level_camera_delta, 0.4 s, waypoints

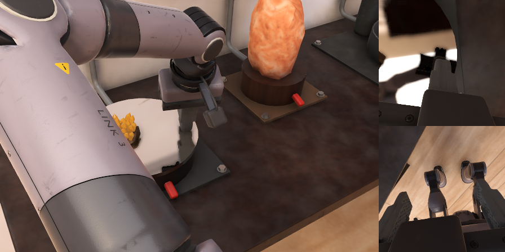R 303 301 382, 0 100 0, 97 0 -25, 94. L 0 467 566, -7 96 28, 98 1 22, 0. Camera 1343, 1 65 76, 100 -2 0

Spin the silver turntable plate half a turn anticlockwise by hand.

R500500501500500500500 L501499503500501500501
